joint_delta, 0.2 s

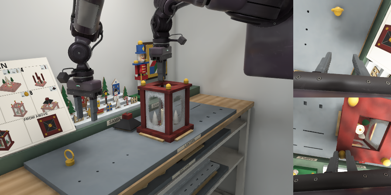R joints 116 15 -118 91 -69 24 149, 505 -52 218, 1 0 -100, -27 96 0, 17. L joints 106 36 -126 78 -66 18 52, 568 275 133, 0 0 -100, 98 19 0, 52. Torso joints 719. Base. Camera -83 719 391, 64 -73 -26, -76 -65 -3

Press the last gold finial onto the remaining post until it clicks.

R498501499501501498501521 L501500500500500500500500 B500500500
